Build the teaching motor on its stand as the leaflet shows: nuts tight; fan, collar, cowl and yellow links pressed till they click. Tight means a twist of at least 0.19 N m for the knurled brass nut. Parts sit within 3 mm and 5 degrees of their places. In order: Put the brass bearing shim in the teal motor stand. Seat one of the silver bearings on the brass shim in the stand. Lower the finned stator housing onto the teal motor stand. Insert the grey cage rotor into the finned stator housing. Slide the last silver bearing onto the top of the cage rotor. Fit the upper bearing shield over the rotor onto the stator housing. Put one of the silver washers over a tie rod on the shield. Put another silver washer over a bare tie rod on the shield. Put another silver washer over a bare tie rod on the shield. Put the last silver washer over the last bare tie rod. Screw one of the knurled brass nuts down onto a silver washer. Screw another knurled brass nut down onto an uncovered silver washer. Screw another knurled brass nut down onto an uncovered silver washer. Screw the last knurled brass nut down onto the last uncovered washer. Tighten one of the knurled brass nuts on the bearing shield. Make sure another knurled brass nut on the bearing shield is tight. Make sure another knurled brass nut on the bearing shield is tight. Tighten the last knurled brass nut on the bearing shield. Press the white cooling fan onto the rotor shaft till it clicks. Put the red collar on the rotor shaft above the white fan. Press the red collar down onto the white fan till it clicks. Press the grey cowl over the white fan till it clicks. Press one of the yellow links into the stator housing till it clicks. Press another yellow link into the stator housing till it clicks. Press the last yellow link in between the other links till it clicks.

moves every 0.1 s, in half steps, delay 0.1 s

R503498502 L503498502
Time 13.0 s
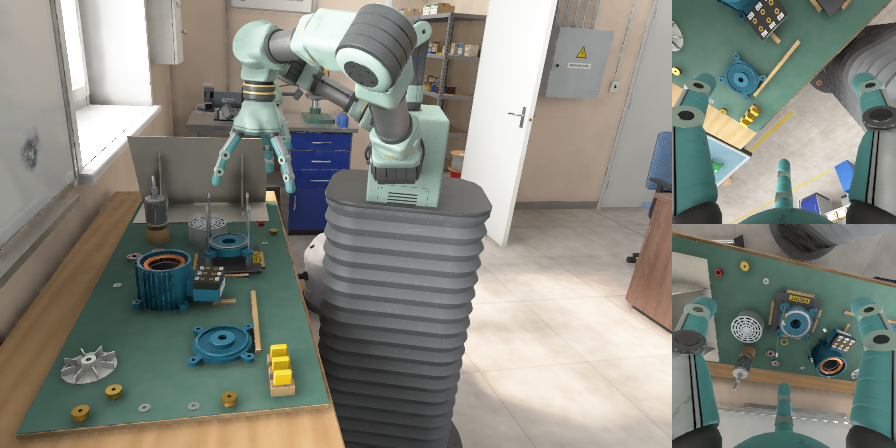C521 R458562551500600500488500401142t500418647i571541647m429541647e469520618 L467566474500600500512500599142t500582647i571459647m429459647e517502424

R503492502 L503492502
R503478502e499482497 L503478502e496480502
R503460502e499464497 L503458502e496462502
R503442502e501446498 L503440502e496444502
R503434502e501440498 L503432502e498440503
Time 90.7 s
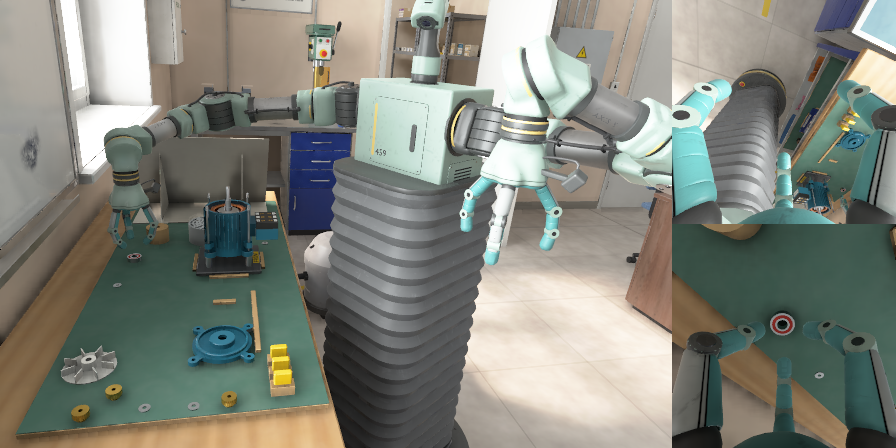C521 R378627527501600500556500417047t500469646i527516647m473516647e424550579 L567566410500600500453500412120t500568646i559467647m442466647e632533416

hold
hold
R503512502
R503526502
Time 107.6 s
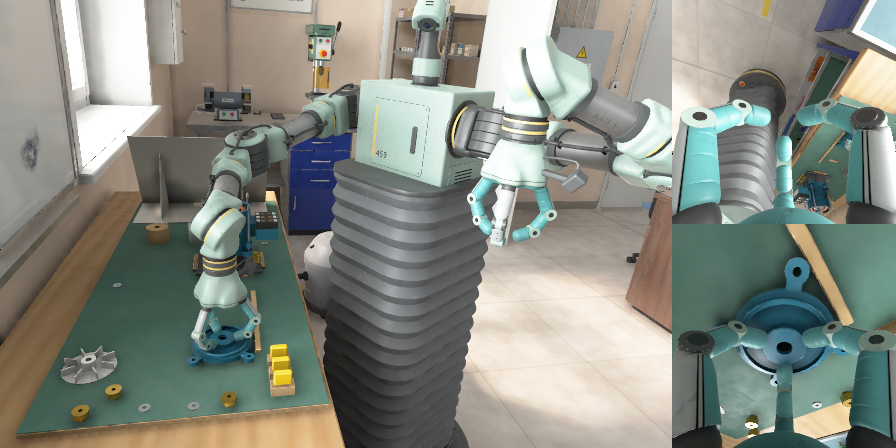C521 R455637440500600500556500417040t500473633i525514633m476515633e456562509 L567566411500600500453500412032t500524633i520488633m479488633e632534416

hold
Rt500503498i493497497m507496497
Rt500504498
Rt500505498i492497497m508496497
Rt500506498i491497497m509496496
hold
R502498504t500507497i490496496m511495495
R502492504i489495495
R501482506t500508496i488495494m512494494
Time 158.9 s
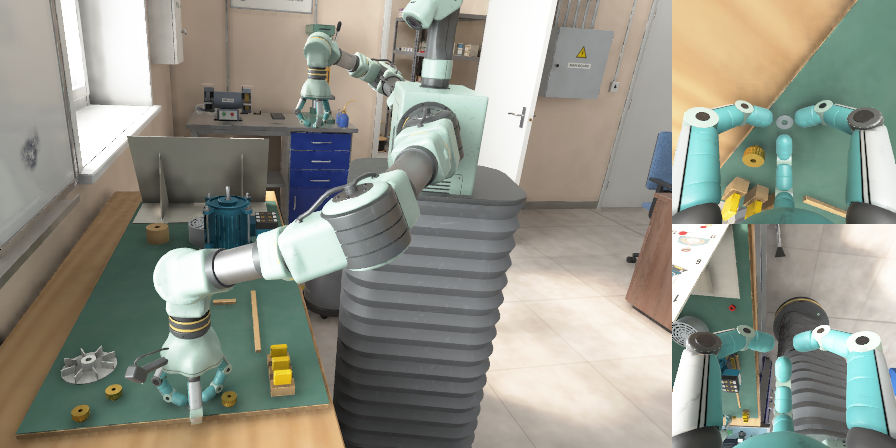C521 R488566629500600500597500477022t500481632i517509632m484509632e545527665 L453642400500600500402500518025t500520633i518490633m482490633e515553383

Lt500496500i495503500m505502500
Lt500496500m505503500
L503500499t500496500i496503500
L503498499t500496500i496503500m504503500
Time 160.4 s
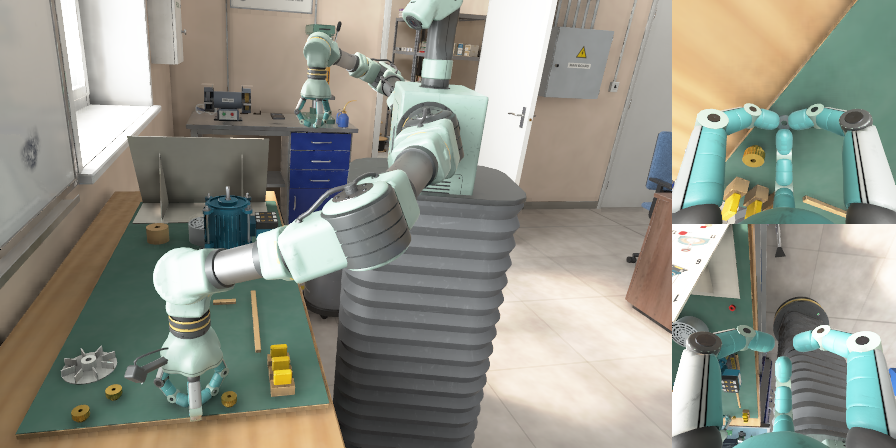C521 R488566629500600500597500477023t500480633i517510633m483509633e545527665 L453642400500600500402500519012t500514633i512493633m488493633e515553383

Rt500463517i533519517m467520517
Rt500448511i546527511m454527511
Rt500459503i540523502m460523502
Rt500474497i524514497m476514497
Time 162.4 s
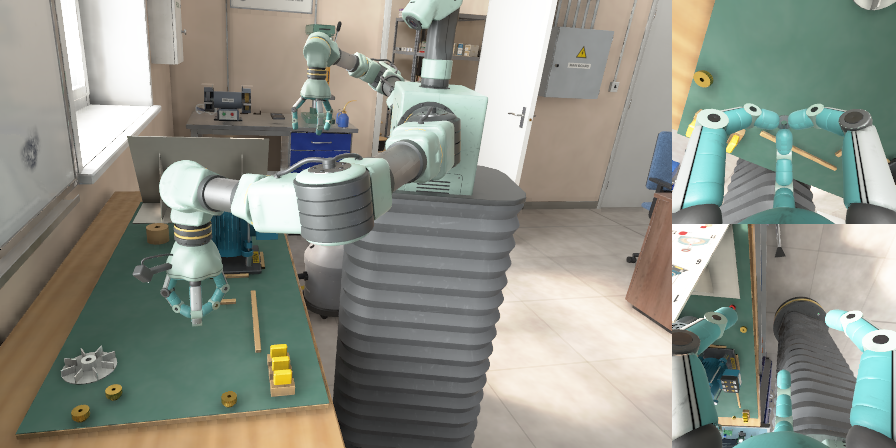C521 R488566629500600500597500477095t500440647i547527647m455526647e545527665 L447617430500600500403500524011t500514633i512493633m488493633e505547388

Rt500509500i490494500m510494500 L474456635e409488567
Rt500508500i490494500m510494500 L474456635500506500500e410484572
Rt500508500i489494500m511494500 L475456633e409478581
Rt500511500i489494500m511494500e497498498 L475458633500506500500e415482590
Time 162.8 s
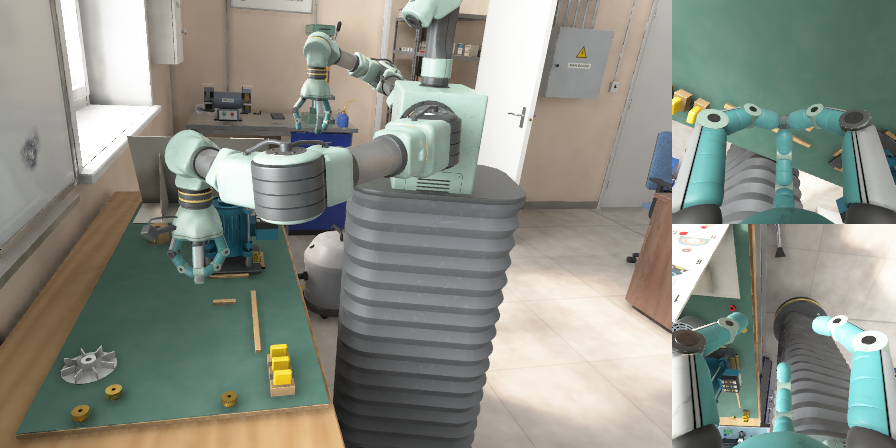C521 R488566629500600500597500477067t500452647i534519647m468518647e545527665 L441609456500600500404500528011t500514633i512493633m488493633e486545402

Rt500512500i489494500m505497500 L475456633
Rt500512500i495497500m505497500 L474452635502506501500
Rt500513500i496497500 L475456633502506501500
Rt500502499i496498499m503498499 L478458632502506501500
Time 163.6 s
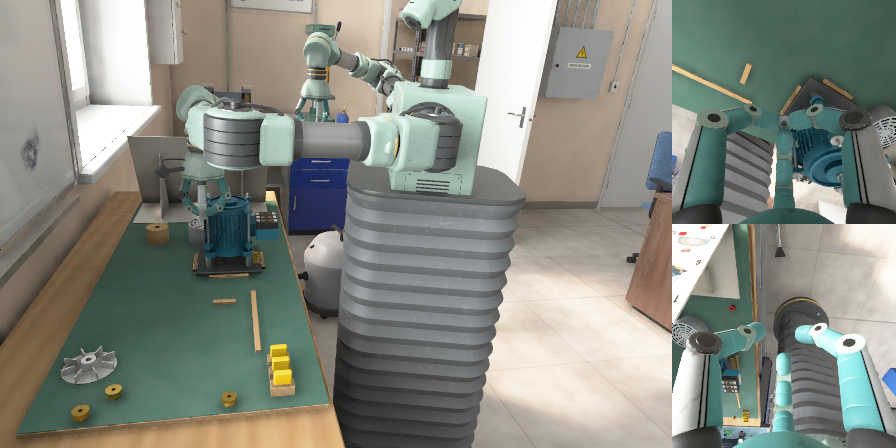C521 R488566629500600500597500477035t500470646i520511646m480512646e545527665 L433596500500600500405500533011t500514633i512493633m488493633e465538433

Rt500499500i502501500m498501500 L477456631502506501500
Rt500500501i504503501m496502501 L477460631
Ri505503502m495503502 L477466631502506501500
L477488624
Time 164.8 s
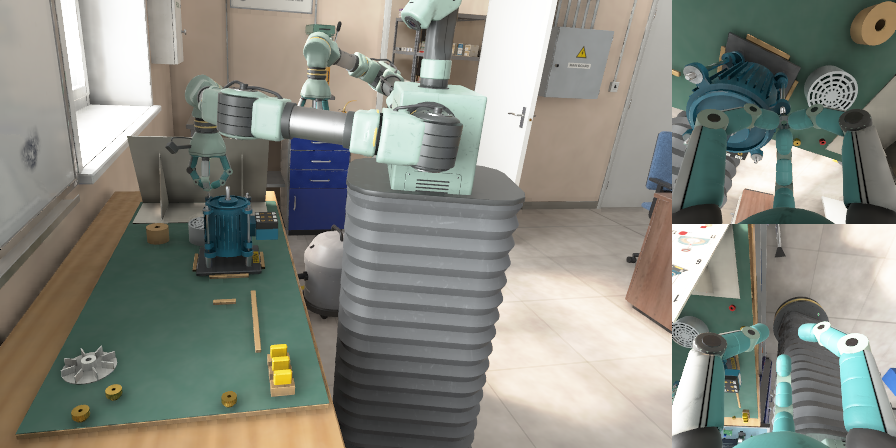C521 R488566629500600500597500477037t500473646i523513647m477513646e545527665 L424595542500600500408500540011t500514633i512493633m488493633e459536480

hold
hold
R502496497 L502498494
L501498491
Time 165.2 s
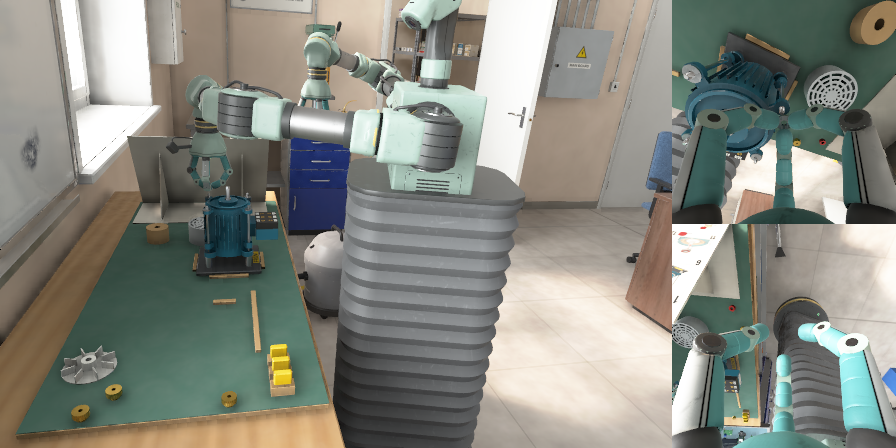C521 R488566629500600500597500477037t500473646i523513647m477513646e545527665 L424595542500600500408500540011t500514633i512493633m488493633e459536480

R503494495
hold
R502496497
hold
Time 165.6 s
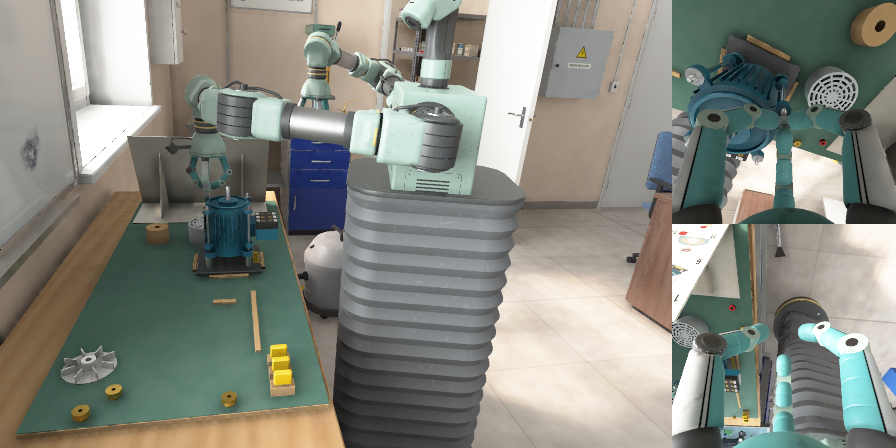C521 R488566629500600500597500477037t500473646i523513647m477513646e545527665 L424595541500600500408500540011t500514633i512493633m488493633e459536479

hold
L504498498
L502502497
L503506495
L503510495
L503510495
L502510497
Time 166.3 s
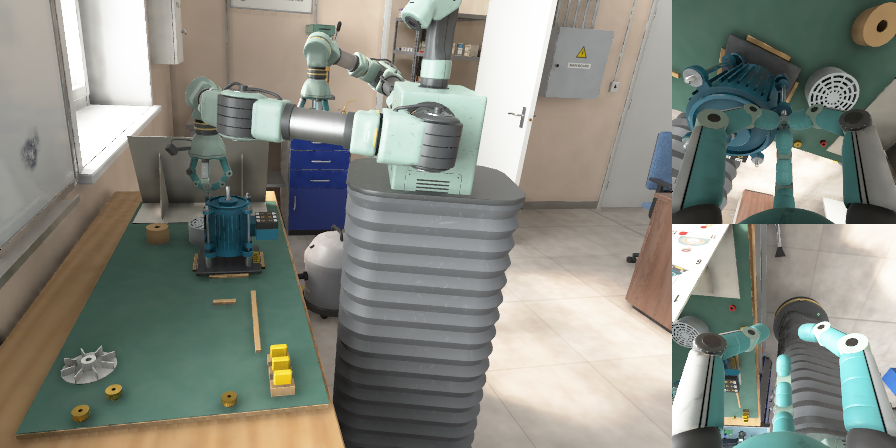C521 R488566629500600500597500477037t500473646i523513647m477513646e545527665 L424597541500600500408500540011t500514633i512493633m488493633e459537479

L502510497
L504512498
L504512498e500518507
L504512498e500518507
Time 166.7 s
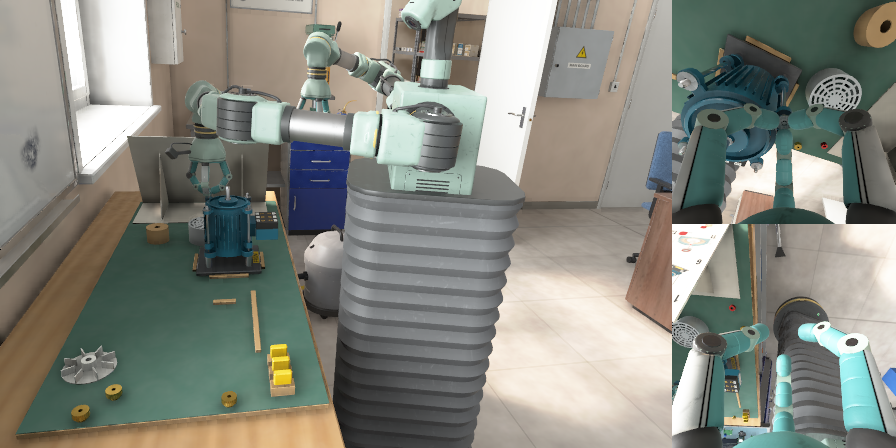C521 R488566629500600500597500477037t500473646i523513647m477513646e545527665 L424598541500600500408500540011t500514633i512493633m488493633e459538479

L504508498e499516512
L502504497t500496497m506502497
hold
hold
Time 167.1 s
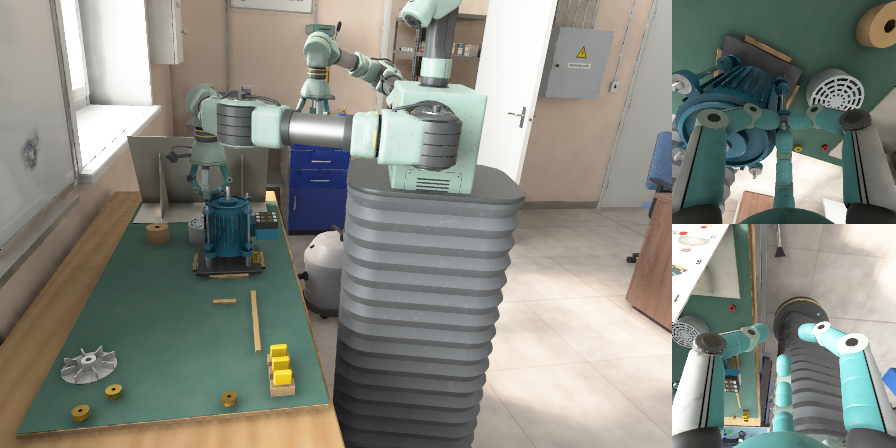C521 R488566629500600500597500477037t500473646i523513647m477513646e545526665 L424601541500600500408500540011t500514633i512493633m488493633e459540479

hold
R502498497
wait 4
Lt500498499i498501499m503501499
Lt500501500i501500500m499500500
Lt500502500i502499500m498499500
Lt500503500i503498500m497498500
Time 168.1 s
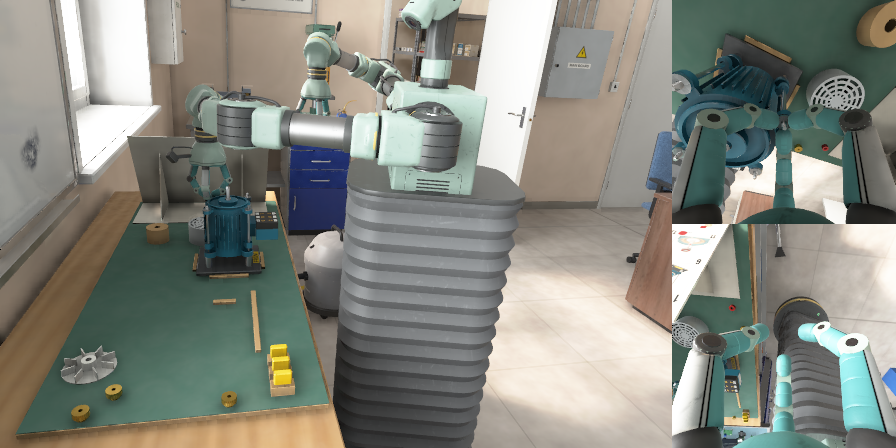C521 R488566629500600500597500477037t500473646i523513647m477513646e545527665 L424601541500600500408500540012t500514633i513493633m488493633e459540479

Lt500505500i504497500m496498500
Lt500505500i504497500m496498500
Li504498500
Lt500501500
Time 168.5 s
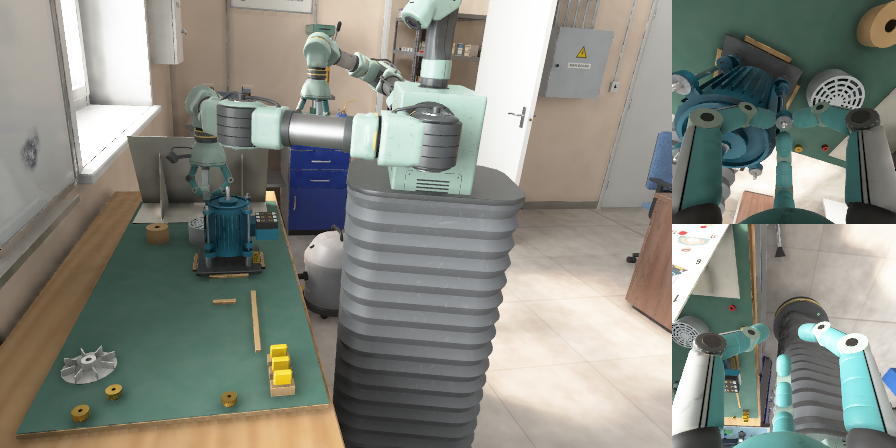C521 R488566629500600500597500477037t500473646i523513647m477513646e545527665 L424601541500600500408500540023t500520633i517490632m484491633e459540479

R498508489500488500500 L504482498i501500500
R489526473500468500500 L503458495
R476550453500448500500 L511434476i499500500
R465570433500440500500 L524424446
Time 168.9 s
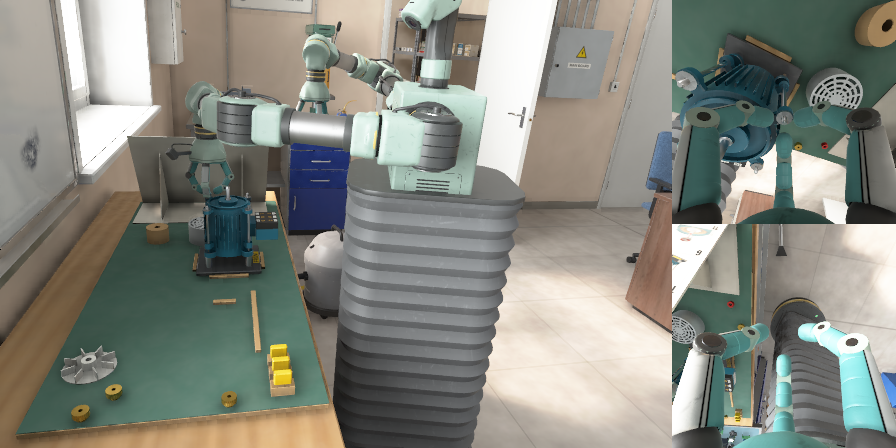C521 R486569627500600500599500487037t500473646i523513647m477513646e544527665 L424597541500600500408500540024t500520633i518490632m483490633e459539479

R460584420500436500500 L539432413
R456592412499438502500 L548444390
R455596409499438502500 L554458377
R454598411499438502500e396500461 L556466374
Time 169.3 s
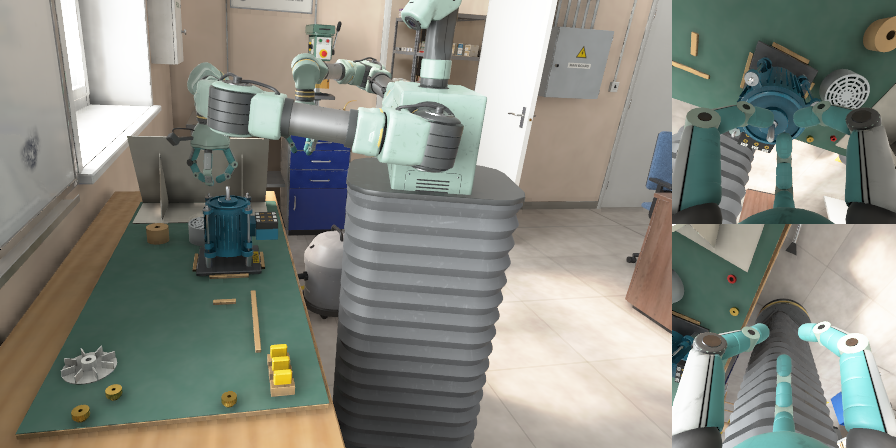C521 R478585612501600500596499528037t500473646i523513647m477513646e528525661 L431586524499600500408499540023t500520633i517490632m483490633e459530459

R454600411499436502500e392508456 L558470375
R453598413499436502500 L558474375
R454600414499438502500 L558476375
R453602415499438502500 L557474372
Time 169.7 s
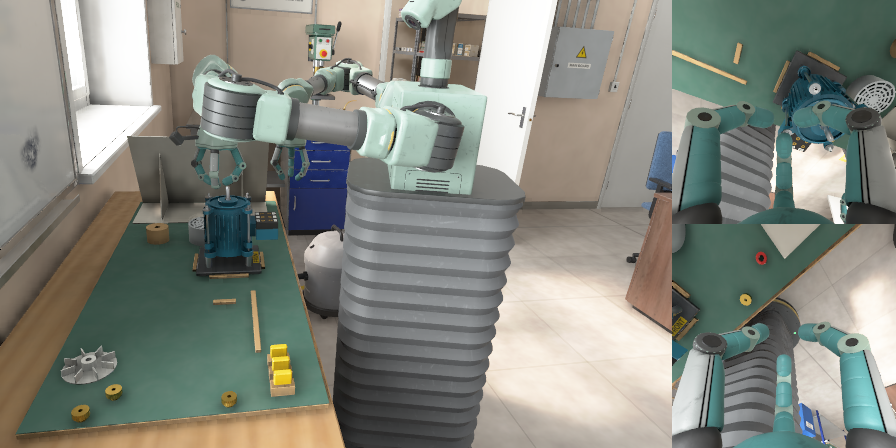C521 R470603597501600500579499561037t500473646i523513647m477513646e510527653 L441581503499600500408499540023t500520633i517490632m483490633e464528437

R460602420499438502500 L557472372
R463600429499438502500 L557474372
R474590446499438502500 L558474375
R482576466499438502500 L558474375
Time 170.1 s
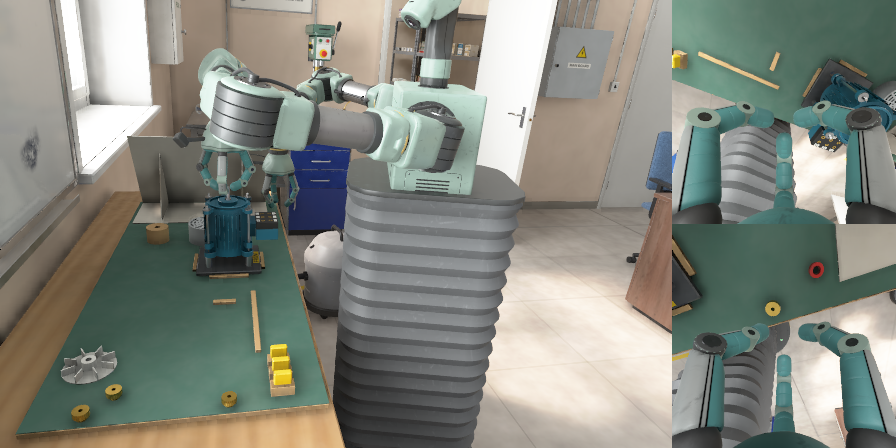C521 R463620585501600500552499586037t500473646i523513647m477513646e494535642 L450577482499600501408499540023t500520633i517490632m483490633e475526416

R492550483499450502500 L557474377
R497526493501470503500 L557474377
L558474378
L558474378
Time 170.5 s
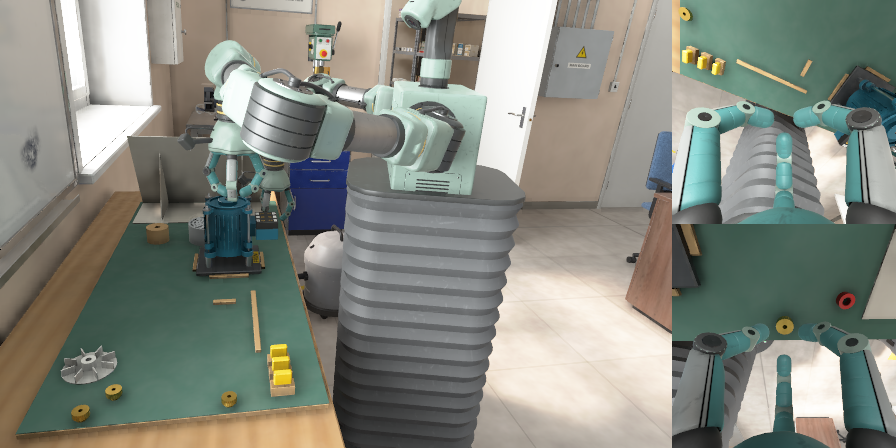C521 R461627583500600500532500595037t500473646i523513647m477513646e491538639 L458574463500600501408499540023t500520633i517490632m483490633e487525402

L557472377
L557472377
L554474380
L552476388
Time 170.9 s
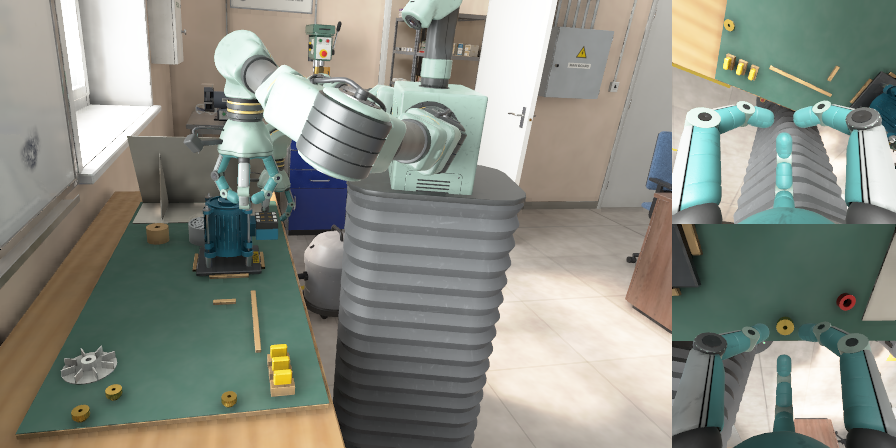C521 R461627583500600500531500595037t500473646i523513647m477513646e491538639 L468569439500600501408499540023t500520633i517490632m483490633e511527385

L545480405
L536482425
L525488452
L514492476
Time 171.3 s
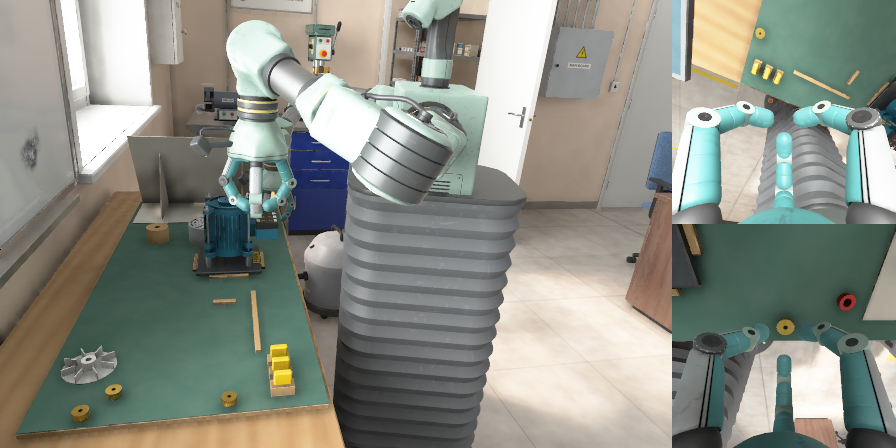C521 R461627582500600500531500595037t500473646i523513647m477513646e491538639 L475566424500600501408499540023t500520633i517490632m483490633e524530380

hold
hold
hold
hold
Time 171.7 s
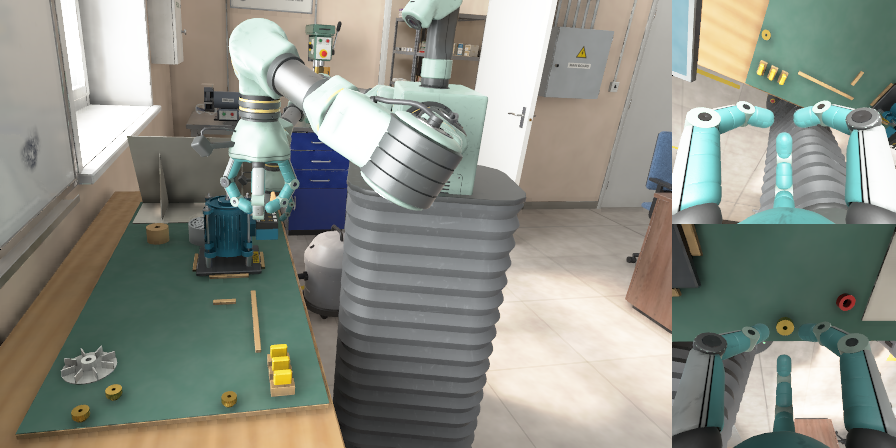C521 R461627583500600500531500595037t500473646i523513647m477513646e491538639 L475566423500600501408500540023t500520633i517490632m483490633e525530380

hold
R503498502 L502496504
hold
L501496506
R503498502 L502496504
R503498502
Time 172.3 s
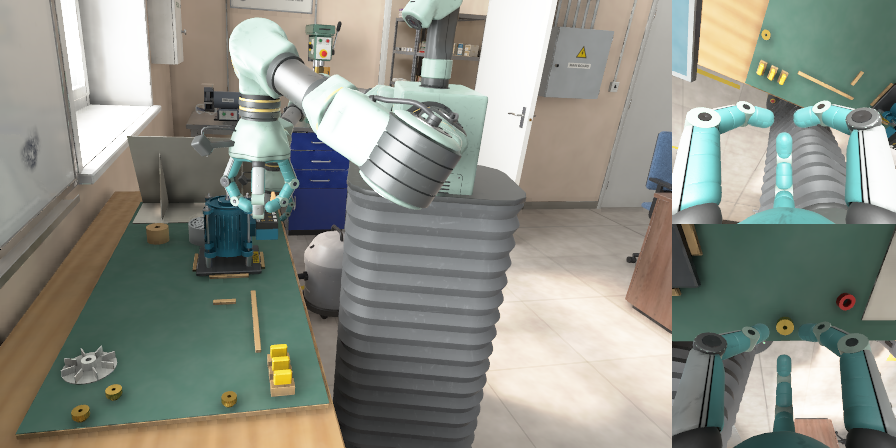C521 R461627583500600500531500595037t500473646i523513647m477513646e491538639 L475566424500600500408500540023t500520633i517490632m483490633e525530380

hold
hold
R503512502
R502534504
R502550504
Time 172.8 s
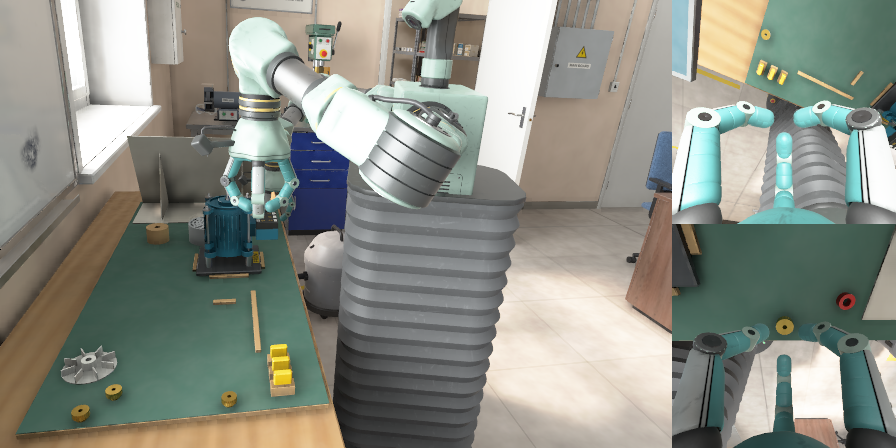C521 R462628583500600500531500595037t500473646i523513647m477513646e491540639 L475566424500600500408500540023t500520633i517490632m483490633e525530380

R503556502
R503542502
R503524502
R502506501
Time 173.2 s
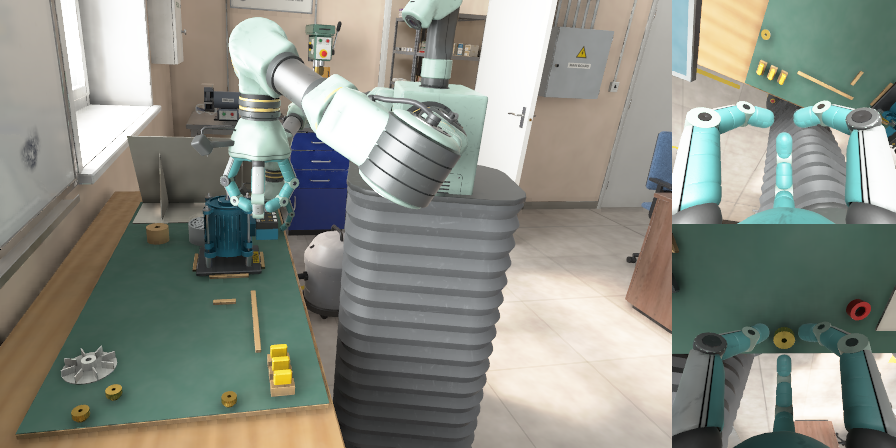C521 R462637583500600500531500595037t500473646i523513647m477513646e490545638 L475566424500600500408500540023t500520633i517490632m483490633e525530380

Ri499500500
Rt500509500i492495500m507496500
Rt500502499i498498499m502499499
Rt500505498i493496497m507496497
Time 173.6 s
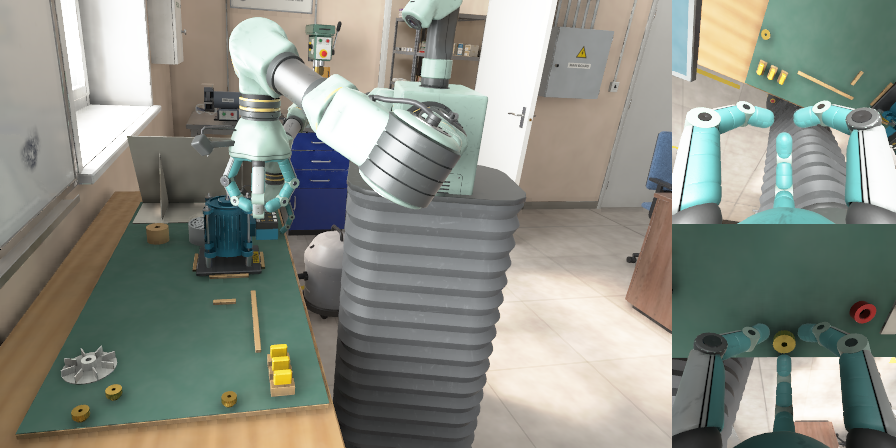C521 R462637583500600500531500595030t500478646i519511647m480512647e490545638 L475566424500600500408500540023t500520633i517490632m483490633e525530380

Rt500504500i496498500m504498500
Rt500502501i498499501m502499501
Rt500502501i503502501m501499501
Rt500500499i499499500
